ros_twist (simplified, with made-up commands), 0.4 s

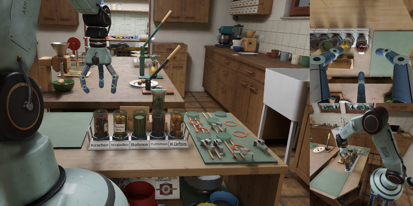R -150 -491 222, 0 -1 -100, 87 -50 0, 87, tips 0 -57 147, 41 24 146, -43 25 147. Base. Camera -261 451 465, -10 -95 -30, -100 9 3

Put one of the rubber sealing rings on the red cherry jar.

twist: {linear: {x: 0.000, y: 0.000, z: 0.000}, angular: {x: 0.00, y: 0.00, z: 0.00}}
gripper: {position: 0.051}
thumb: {thumb_x: 0.000, thumb_y: 0.035, thumb_z: -0.012}
index: {index_x: -0.033, index_y: -0.020, index_z: -0.033}
middle: {middle_x: 0.033, middle_y: -0.019, middle_z: -0.036}
cmd_vel: {linear: {x: 0.000, y: 0.000}, angular: {z: 0.000}}
